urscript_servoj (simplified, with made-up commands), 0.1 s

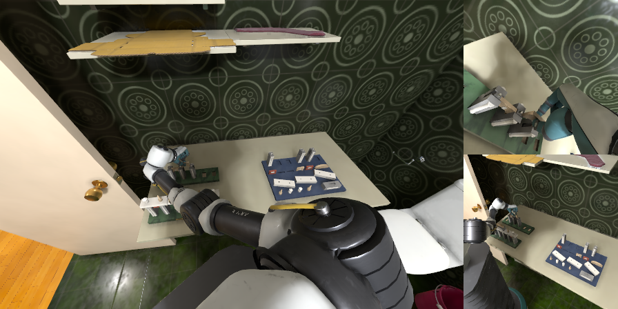R joints 44 -14 40 -53 -67 48, 638 -187 143, -10 -30 -95, 85 -53 7, 0, tips 16 36 124, 16 54 126, 6 45 63, -10 43 56, -22 41 51. Torso joints 461. Base. Head -38 46. Camera 56 -52 764, 55 -43 -72, -62 -79 0
servoj([0.7650, -0.2437, 0.6969, -0.9175, -1.1750, 0.8375])
rq_move(255)
set_thumb([0.016, 0.036, 0.124])
set_index([0.016, 0.054, 0.126])
set_middle([0.006, 0.045, 0.063])
set_ring([-0.010, 0.043, 0.056])
set_little([-0.022, 0.041, 0.051])
set_torso([0.461])
set_base([0.000, 0.000, 0.0000])
set_head([-0.6644, 0.8005])

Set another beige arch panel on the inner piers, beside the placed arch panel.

servoj([0.7663, -0.2426, 0.6916, -0.9182, -1.1715, 0.8414])
set_thumb([0.016, 0.047, 0.121])
set_index([0.018, 0.043, 0.122])
set_ring([-0.011, 0.042, 0.056])
set_little([-0.021, 0.041, 0.051])
set_base([0.000, 0.000, 0.0001])
